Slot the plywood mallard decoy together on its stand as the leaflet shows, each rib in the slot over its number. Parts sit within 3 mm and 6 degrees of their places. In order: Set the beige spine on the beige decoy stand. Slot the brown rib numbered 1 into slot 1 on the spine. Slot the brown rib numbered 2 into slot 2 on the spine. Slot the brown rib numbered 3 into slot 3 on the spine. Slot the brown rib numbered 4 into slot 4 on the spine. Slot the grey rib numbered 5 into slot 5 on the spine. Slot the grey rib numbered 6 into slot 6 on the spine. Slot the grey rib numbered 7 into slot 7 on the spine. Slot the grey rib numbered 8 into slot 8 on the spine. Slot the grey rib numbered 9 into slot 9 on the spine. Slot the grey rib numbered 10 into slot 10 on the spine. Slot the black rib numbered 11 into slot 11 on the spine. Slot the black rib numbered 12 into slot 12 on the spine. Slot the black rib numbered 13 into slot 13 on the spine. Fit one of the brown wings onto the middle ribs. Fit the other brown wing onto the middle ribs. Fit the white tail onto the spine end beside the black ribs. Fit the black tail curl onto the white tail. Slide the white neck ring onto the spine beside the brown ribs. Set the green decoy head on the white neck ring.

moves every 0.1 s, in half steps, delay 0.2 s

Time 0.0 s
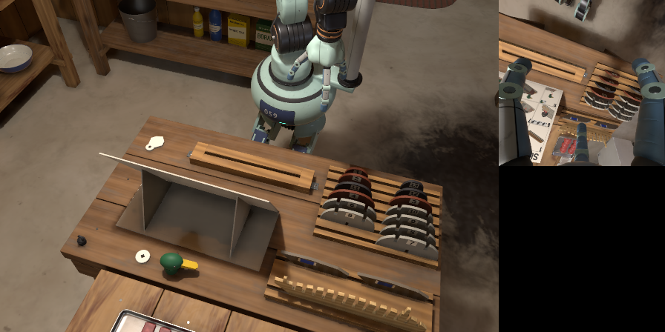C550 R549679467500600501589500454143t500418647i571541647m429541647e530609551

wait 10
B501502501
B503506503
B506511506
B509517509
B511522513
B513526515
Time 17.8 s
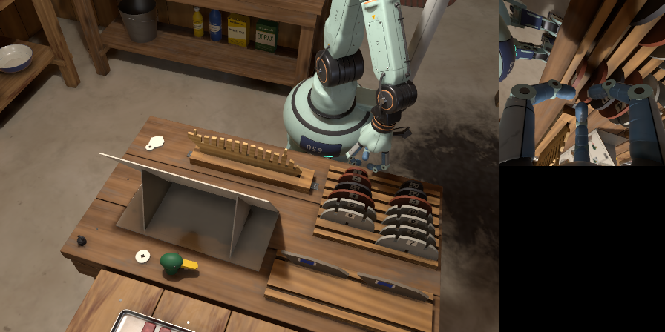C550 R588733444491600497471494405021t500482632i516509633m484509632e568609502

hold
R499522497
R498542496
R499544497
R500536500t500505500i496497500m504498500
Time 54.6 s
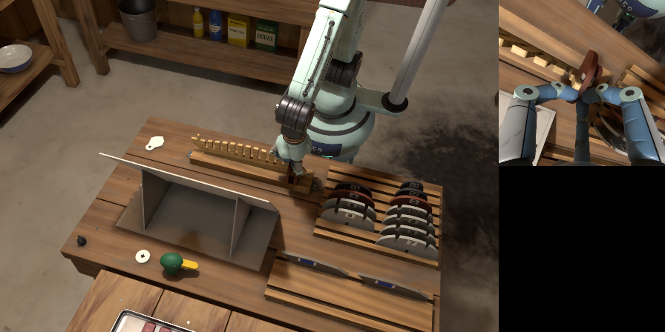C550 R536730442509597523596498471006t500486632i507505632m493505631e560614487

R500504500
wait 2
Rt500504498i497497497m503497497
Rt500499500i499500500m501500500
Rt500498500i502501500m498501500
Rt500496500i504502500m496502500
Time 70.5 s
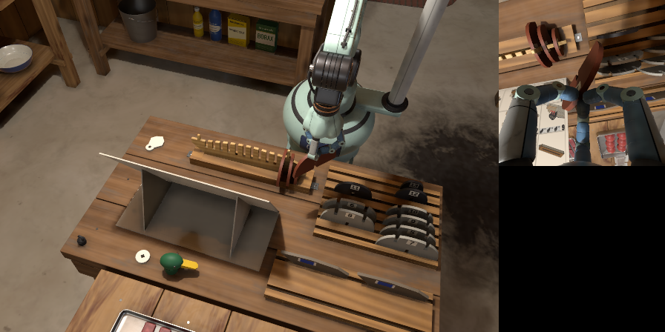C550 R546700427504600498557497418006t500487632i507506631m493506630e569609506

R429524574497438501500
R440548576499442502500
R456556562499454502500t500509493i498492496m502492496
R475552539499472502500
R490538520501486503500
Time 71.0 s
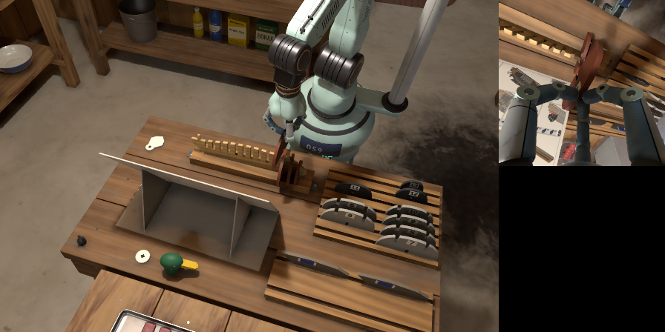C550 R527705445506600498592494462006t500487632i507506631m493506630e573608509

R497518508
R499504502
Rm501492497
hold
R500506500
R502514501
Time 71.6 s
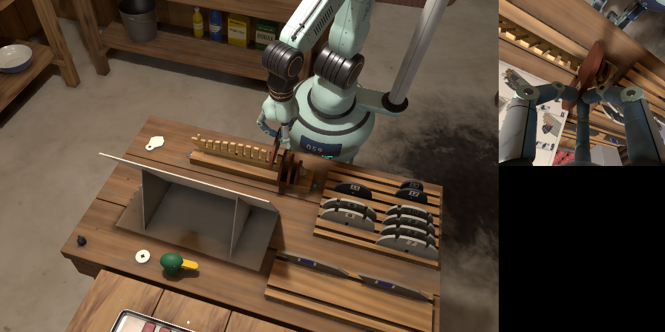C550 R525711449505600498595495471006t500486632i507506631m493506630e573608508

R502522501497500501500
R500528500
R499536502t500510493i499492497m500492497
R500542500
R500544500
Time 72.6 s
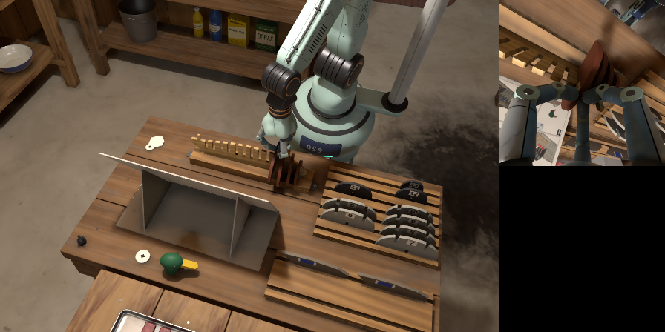C550 R525727449505600497595495471006t500486632i507506631m493506630e567610501

hold
R500500500
hold
Rt500505497i499496499m500497499
Rt500501500i499500500m501500500
Rt500498500i502501500m498501500
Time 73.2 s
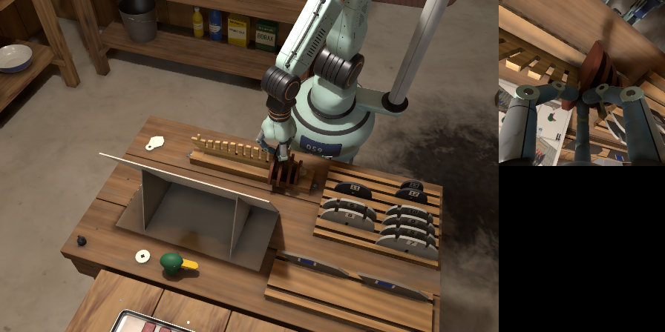C550 R525729449505600497595495471006t500486632i507506631m493506630e566610500

Rt500495500i504502500m496502500
hold
Rt500499500i505502501m496502501
Ri504501501m496501501
Rt500501500i504501501m496501501
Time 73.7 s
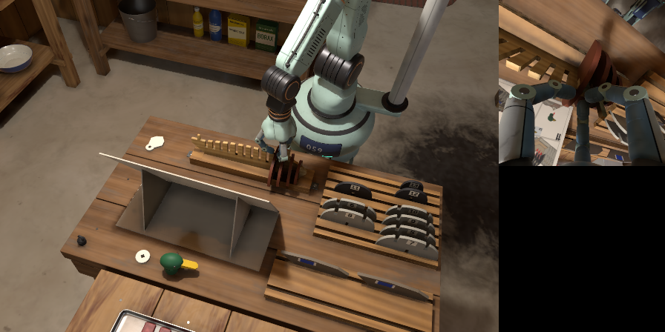C550 R525729449505600497595495471014t500482633i510508631m490508630e566610500

R500488500m497500501
R500464500m498500501
R512448493500504500500t500499500i501500500
R528442482501510498500
R553452465503520499500
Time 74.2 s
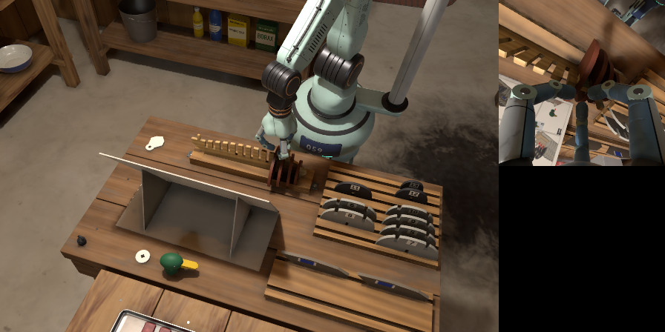C550 R525724449504600497595495470019t500483633i515509632m485509632e568609502

R581466447503532499500
R600482436503542499500
R605494429501552498500
R608504427501560498500
R609508425501564498500
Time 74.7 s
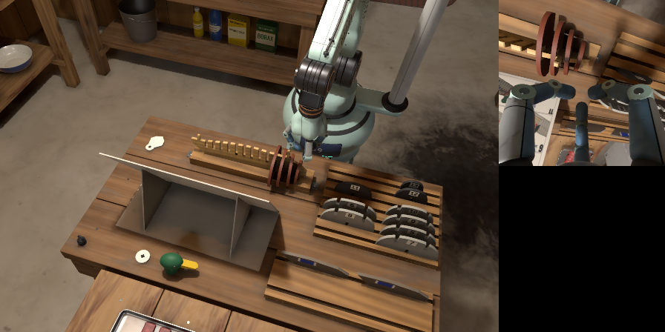C550 R545714436503600498583497445020t500482633i515509632m485509632e571608508

R609512425502566497500
R609516425502568497500
R608518427501568498500
R607520426498566499500
R607522426498562499500
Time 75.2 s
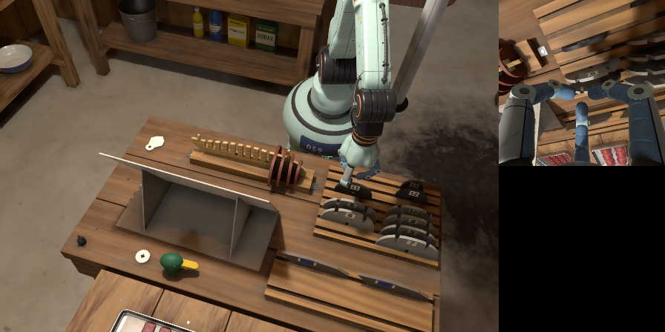C550 R574717417501600500536500407020t500482633i515509632m485509632e568611494

R608524424501558498500
R605526429499552497500
R596528435498544499500
R574530450498532499500
R549530467498518499500
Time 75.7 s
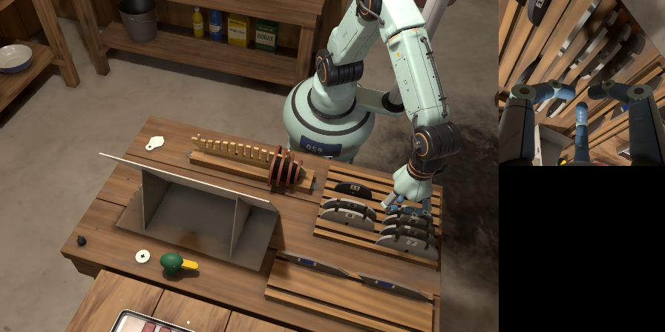C550 R602722397500600500483500401020t500482633i515509632m485509632e577620473

R525524483499508497500
hold
hold
hold
R500522500
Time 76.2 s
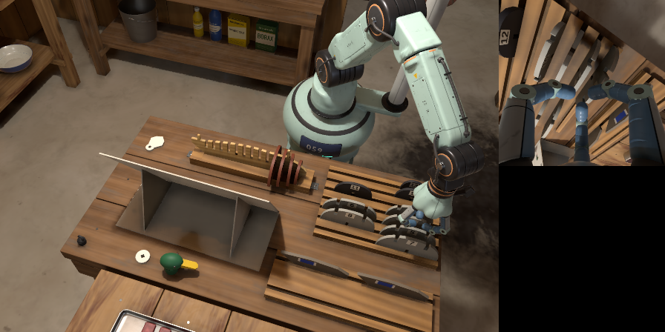C550 R612728391500600501471501404020t500482633i515509632m485509632e583626463

R498542499
R498544499499502502500
R500536500t500505500i496498500m504498500
R500520500
R500508500t500505500i496498500m504498500
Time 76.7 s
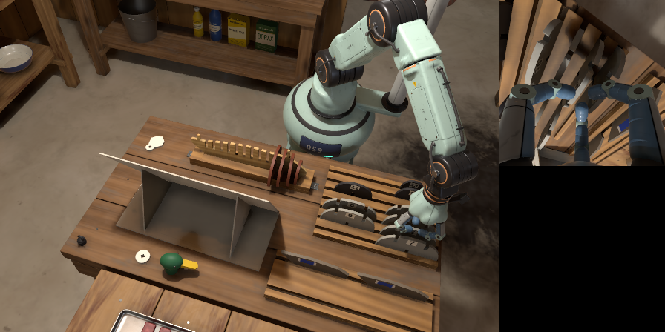C550 R612735391500600500470500405020t500482633i515509632m485509632e584628461

R499502502t500504500i496498500m504498500
Rt500499500i496497500m504497500
Ri500499500m504497500
Rm504496500
Rm504497500
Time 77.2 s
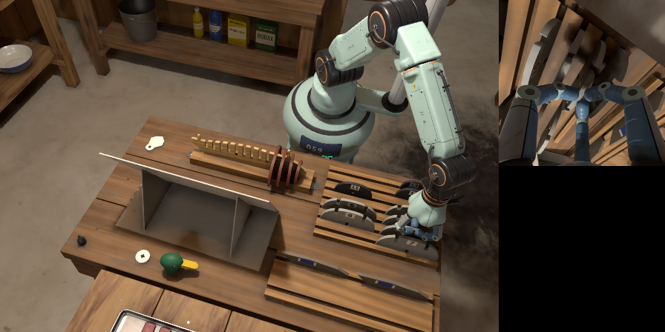C550 R612737391500600500470500405009t500486633i510506633m491506633e584629460

Ri500499500
Rt500504498i495497497m504497496
hold
Rt500505498m504496495
R500498500t500504498m503496497
R500482500i497497498
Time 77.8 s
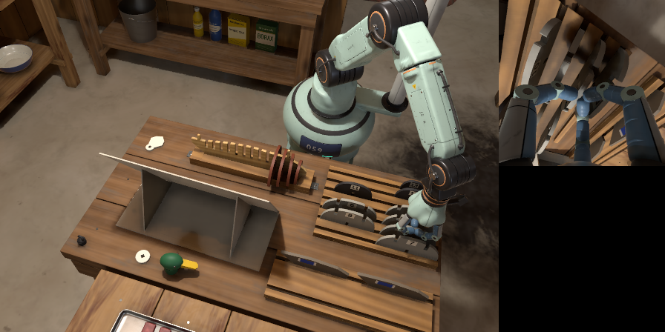C550 R612737391500600500470500405006t500485632i509505632m494505633e584629460

R500460500
R497434501t500505497i496497497m503495496
R494414501500498500500i495497497m505495496
R482402510501494498500t500506497i495496496m505495495
R465398518501486498500t500506496m506495494
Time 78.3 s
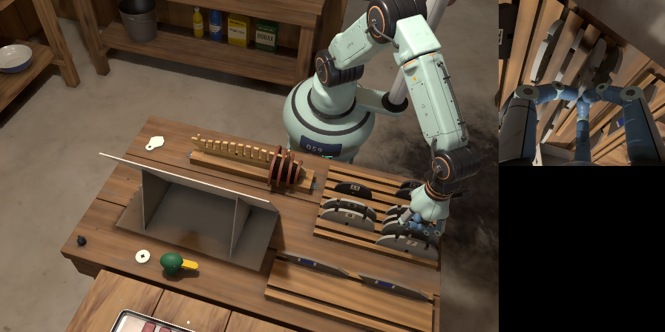C550 R611729391500600500470500404005t500486632i508505631m495505632e583626463

R444410533500474500500t500507496i494495495m507494494
R426430545500464500500m507494493
R411452557500456500500t500508495i493495494m508493493
R401468565500448500500t500509494i492495493m508493492
R397476572500440500500
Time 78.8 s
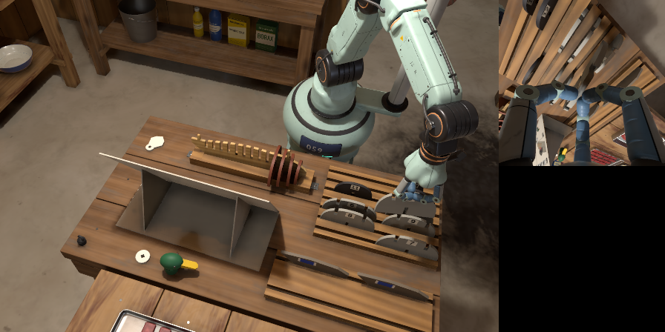C550 R597703400501600499493499400005t500485633i507505631m495505632e573615483

R399484573500438500500
R399490573499436502500
R396492574499434502500
R397496572499434502500
R394498573499436502500
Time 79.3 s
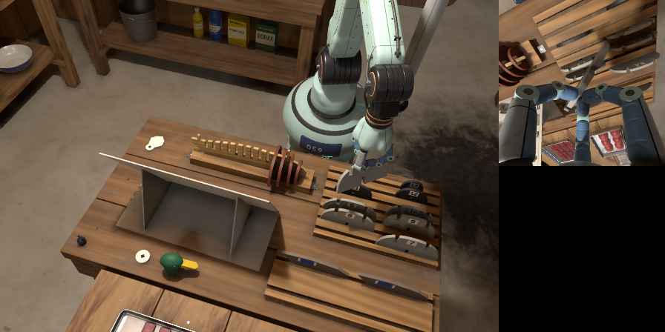C550 R572698417503600498542497409004t500486633i507505631m495505632e568610501

R394502573501440503500
R395506571501444503500
R395514568499448502500
R396522567499456502500
R401532558501470503500
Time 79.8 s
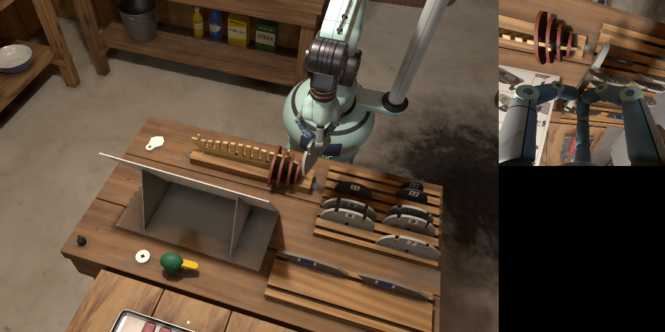C550 R544698436505600498585494447004t500486633i507505631m495505632e573608514

R412542548501482503500
R441544533
R469540518502498504500
R487526506
hold
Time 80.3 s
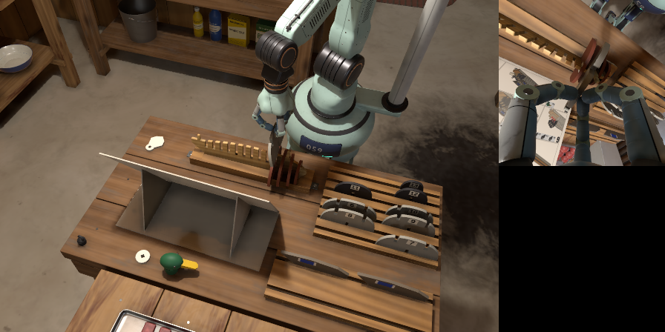C550 R521707450506600498595493470004t500486633i507505631m495505632e573609508

hold
hold
R500500500501500506500
R501500498502500511500
R503498499503500514500
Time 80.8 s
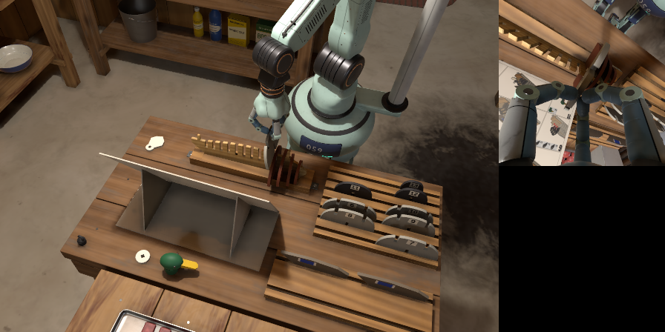C550 R519710451505600498595495471004t500486633i507505631m495505631e572609506

R503498499503500514500
R501498498501502513500
R501498498501502513500
R500500500503500514500
R503500499503500514500
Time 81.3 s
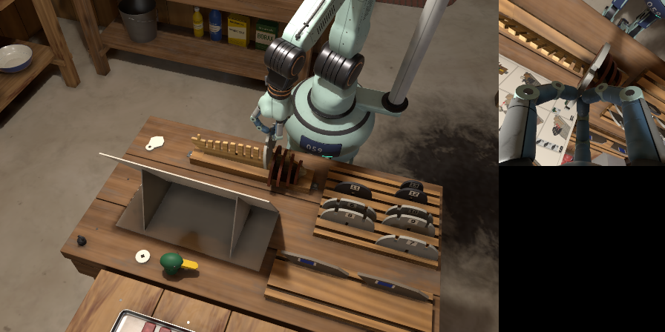C550 R519710451493600501595507470004t500485633i507505631m495505631e574608510

R503500499504500512500
R501498498502500511500
hold
hold
hold
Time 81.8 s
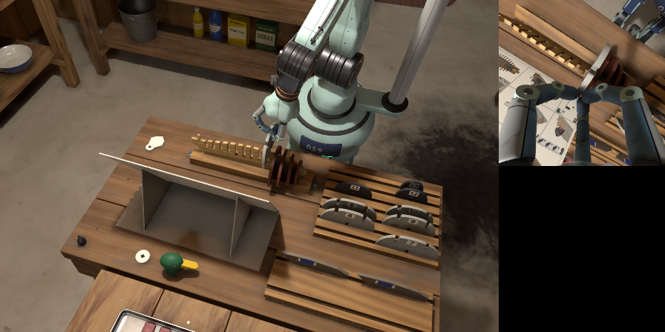C550 R519710450481598503594519470004t500485633i507505631m495505631e575608512

R500504500502500504500
R500508500503500507500
R503512499503500507500
R503516499502500504500
R500524500
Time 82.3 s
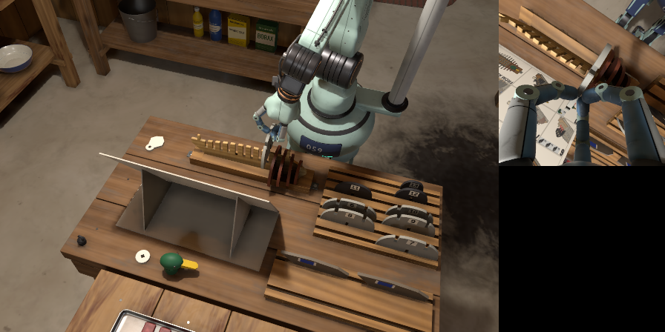C550 R519710450478597505593522470004t500485633i507505631m495505631e574608512

R500532500
R500542500
R500546500
R500548500i492495494m508494494
R503552502
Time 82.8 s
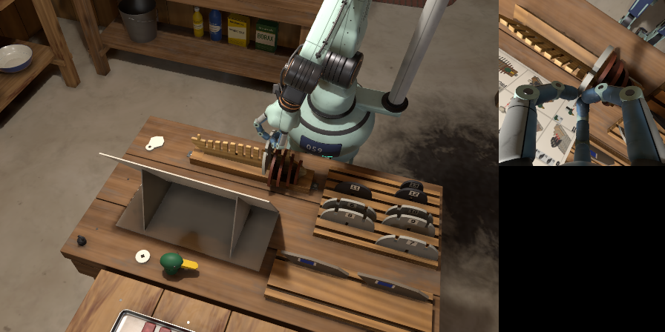C550 R519718450476597506592524471004t500485633i507504630m495504631e572608508

R505558503t500509498i495498499m505497498
R507558500t500508501i498500501m502499500
R510554499502502497500
hold
R503500495500500500500
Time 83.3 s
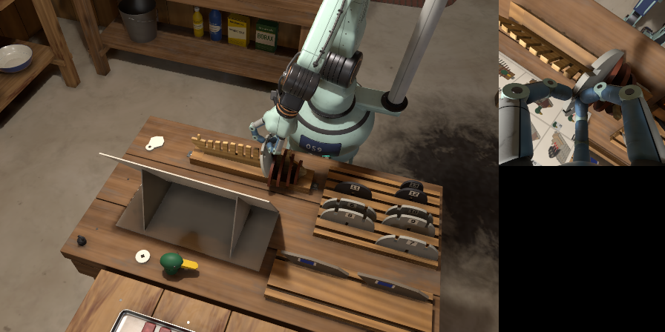C550 R517723451474597505592526471009t500476627i507502629m495502630e570609505

hold
R503510495
Rt500509500
hold
R506512499
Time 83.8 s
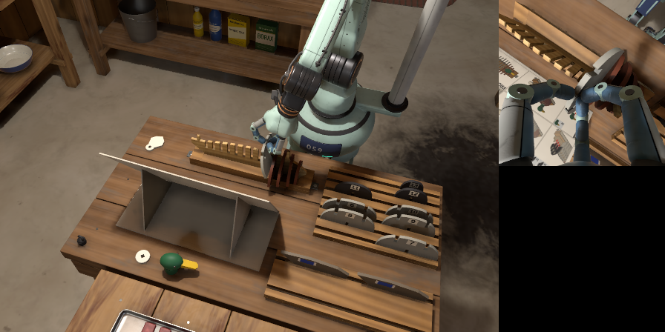C550 R517721450473596505591528470007t500481631i508503630m495504631e570609506

R504512500
R503510499
R503510499
R502508501
R502506501
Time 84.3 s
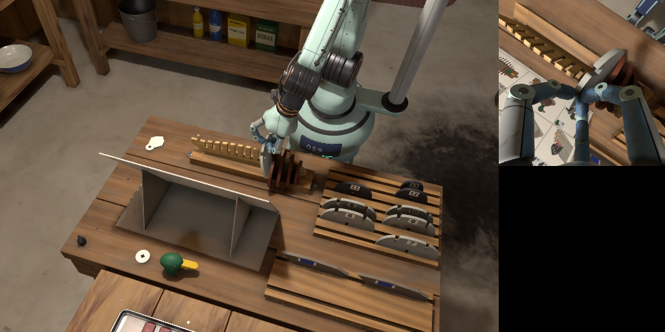C550 R517721450473596505592527470006t500482632i508504631m495504631e570609506

hold
R502504501
R502502501
hold
Rt500504498i500501500m499499499
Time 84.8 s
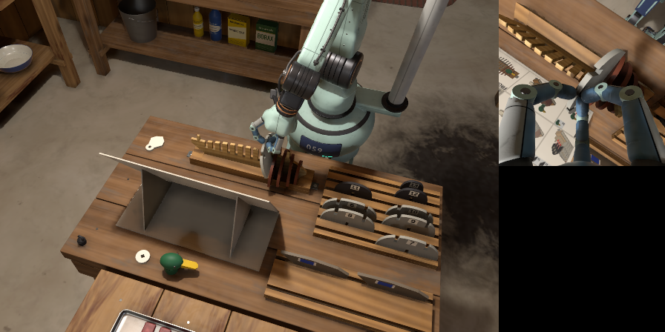C550 R517721450473596505592527470006t500483633i507504631m495504631e571609506

Rt500500499i505504501m493503501
Rt500497500i509506502m489505502
Rt500496500i509505502m489506502
R500502500t500496500m493504501
hold
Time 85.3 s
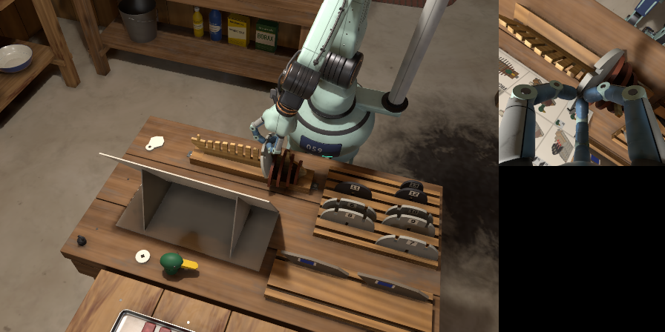C550 R517721450474596505592527470013t500483632i511507631m489506632e570609506

Rt500499500
hold
Rt500501500
hold
hold
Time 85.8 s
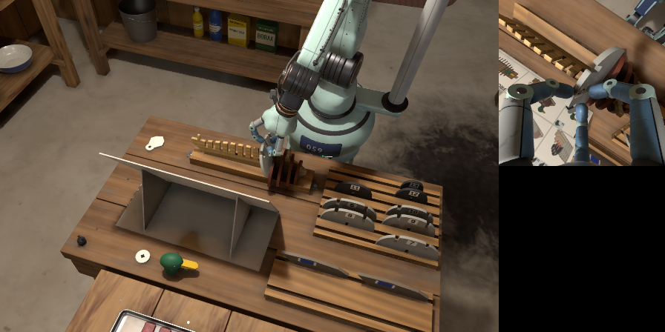C550 R517721450474596505592526470025t500479633i517510633m483510633e570609506

hold
R497492501499500497500
R496484502498498492500
R495486504497498482500
R492492505494500472500
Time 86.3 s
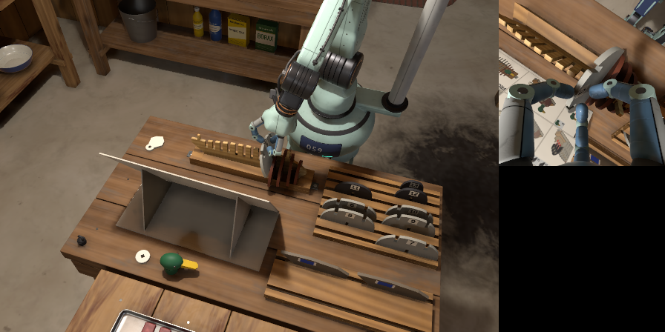C550 R517721450475597505592526470025t500480632i517510633m483510633e571609507

R490494505491500466500
R490494505490498463500
R491494504491498461500
R491494504491498461500
R491494504490498463500
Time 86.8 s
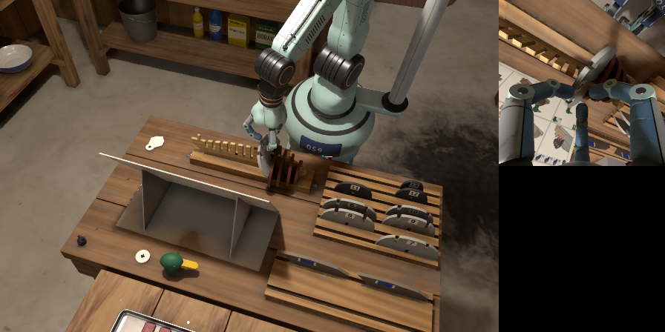C550 R516718451501600498596499471025t500480632i517510633m483510633e569609503

R492494505489498465500
R495496504493500470500
R495498504495500478500
R497500501496500488500
hold
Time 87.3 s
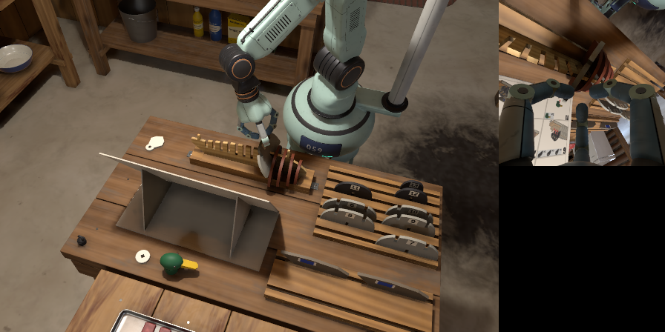C550 R515716452533594490590465473025t500480632i517510633m483510633e558612496

hold
R499504502500500493500
R494508501497500486500
R492512502495500485500
R493512503495500485500
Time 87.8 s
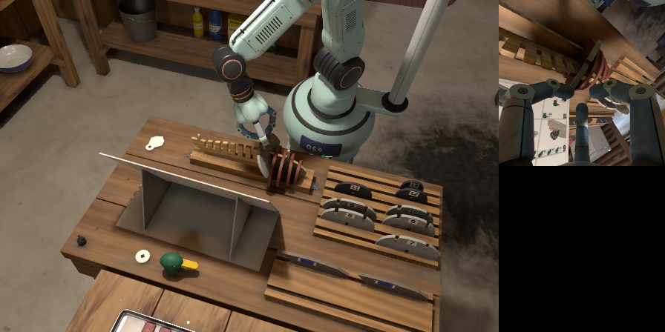C550 R515716452540591489587458474025t500480632i517510633m483510633e554613494

R497514501495500485500
R500516500497500486500
R506518499
R508518498
R508510498
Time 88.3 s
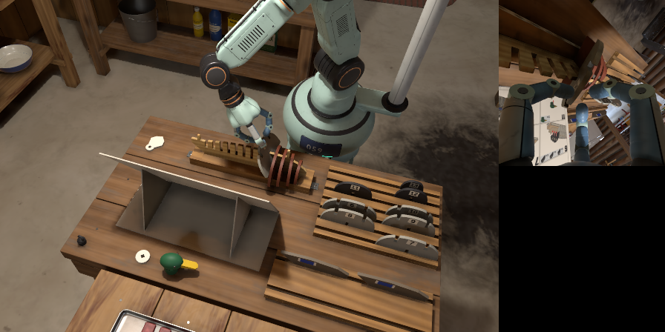C550 R514719452553584485580445476025t500480632i517510633m483510633e545616491

hold
hold
Rt500505500i496497500m505497500
hold
Ri495498500
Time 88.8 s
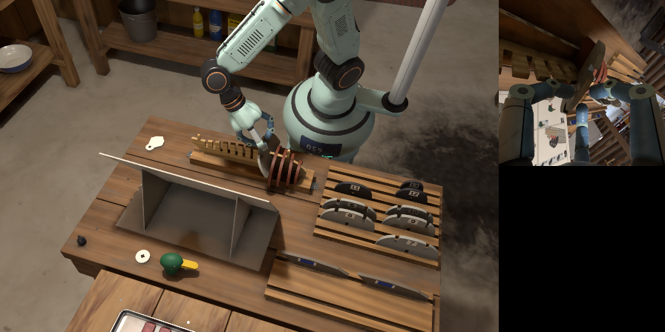C550 R515722452553583485580445476024t500480632i517510633m483510633e544617490

Rt500504500i495498499m505497499
Ri495498500m505497500
Rt500499500i496497500
Ri496497500m499500500
Ri495496499m498500499
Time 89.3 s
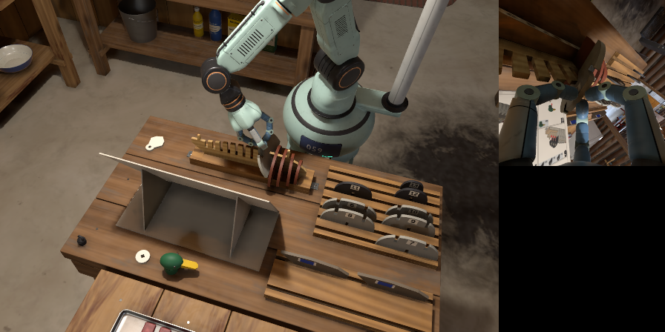C550 R515721452553583485580445476011t500486633i510507633m490507633e544617490

Ri495496499
Rt500501500i499499499m502499499
Rt500504498i497497496m506497497
Rt500507496i493494493m510494494
Rt500509494i491493491m510494492
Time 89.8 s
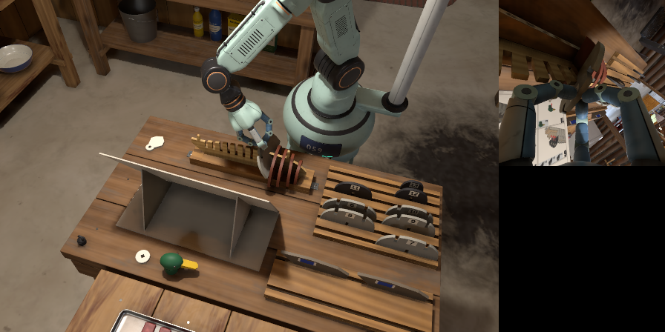C550 R515721452553583485580445476009t500484633i506505633m490506632e544617490

Rt500508495i491493492
Rt500509495m508494493
Rm508494494
hold
hold
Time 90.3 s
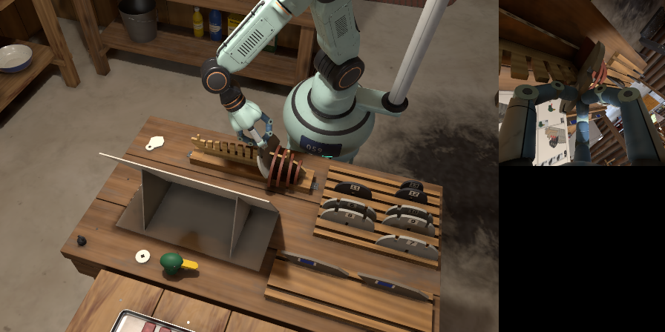C550 R515722452553583485580445476005t500485632i505505632m493505631e544617490

hold
R497500501
hold
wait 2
R503494499502500508500
R507486497505500518500
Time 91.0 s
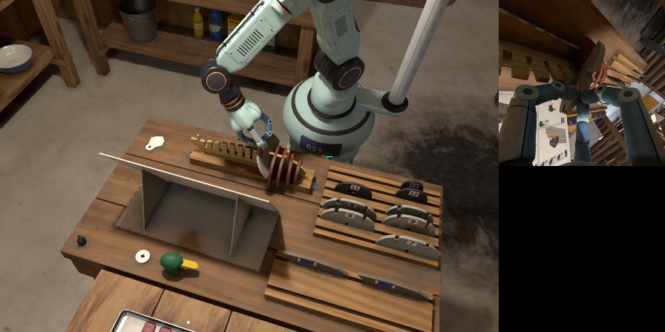C550 R515722452553583485580445476005t500485632i505505632m493505631e544617490

R509480496507500523500
R509480496507500523500
R509480496507500523500
R509480496507500523500
R512480496508500524500
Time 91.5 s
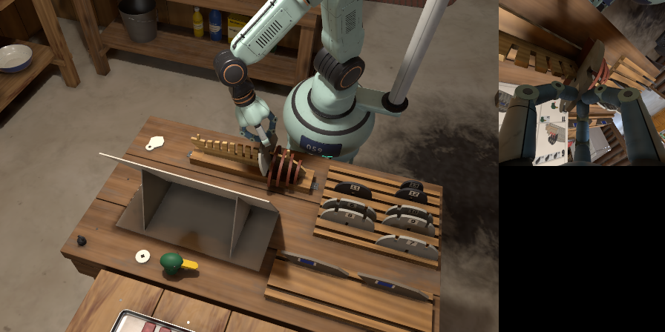C550 R516718451538592489588461474005t500486632i505505632m493505631e554613494

R512480496508500524500
R509480496506500525500
R509480496507500523500
R509482496508500521500
R507486497505500518500
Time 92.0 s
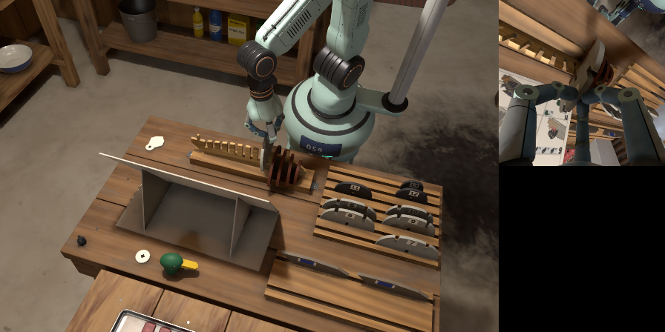C550 R519712451514599496595486472005t500486632i505505632m493505631e568609503

R504492498
R503498499501500503500
R500500500
hold
hold
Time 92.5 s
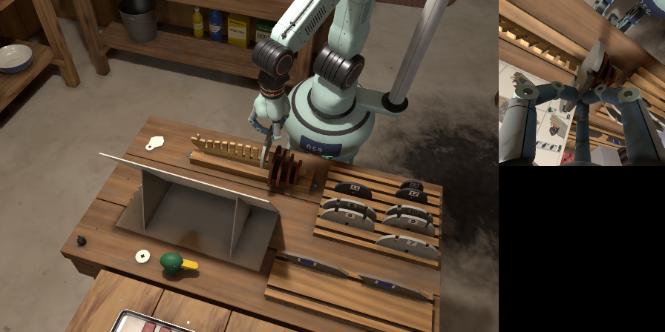C550 R519710450505600499596495471005t500486632i505505632m493505631e571609506

R501504503497500501500
R500510507494500501500
R500514507
R502520504
R502528501
R500536500
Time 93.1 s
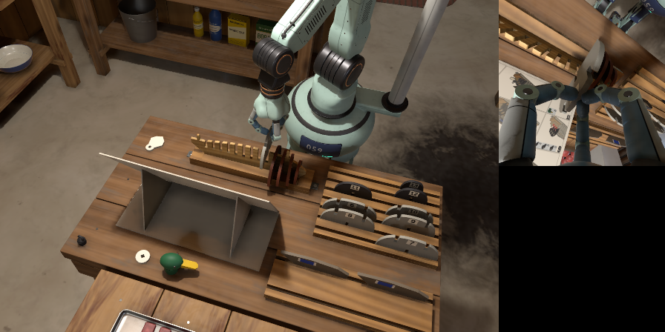C550 R519712451505600496596494472005t500486632i505505632m493505631e572609506

R500540500
R500540500499500502500
R500538500
R500536500
R500530500
